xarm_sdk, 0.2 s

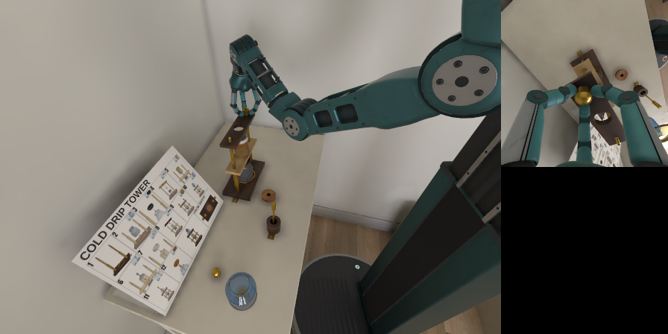R 443 -443 1017, 0 0 -100, -24 97 0, 26, tips 0 -24 153, 19 11 153, -17 10 152. Base. Camera 351 324 1474, 9 -71 -70, -100 -5 -7
arm.set_servo_cartesian([442.9, -443.3, 1017.0, 179.8, 0.1, -165.9])
arm.set_gripper_position(152)
arm.move_thumb(0.0, -23.6, 152.9)
arm.move_index(18.5, 10.7, 152.6)
arm.move_middle(-16.9, 9.8, 152.5)
base.move(0.0, 0.0, 0.0)

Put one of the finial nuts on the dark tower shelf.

arm.set_servo_cartesian([443.1, -443.4, 1017.4, 179.9, 0.2, -165.9])
arm.set_gripper_position(222)
arm.move_thumb(0.0, -29.6, 152.9)
arm.move_index(24.5, 13.7, 152.6)
arm.move_middle(-23.9, 13.8, 152.5)
